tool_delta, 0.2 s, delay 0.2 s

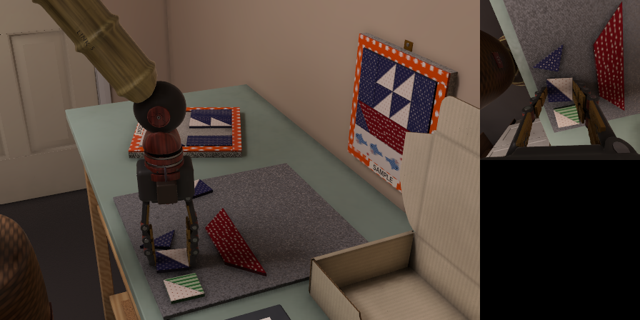R -121 619 835, 1 100 -1, 99 -1 17, 56. Base. Camera 653, 0 46 89, 100 0 0

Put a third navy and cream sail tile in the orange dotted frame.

R520507458490499487490 B500500500
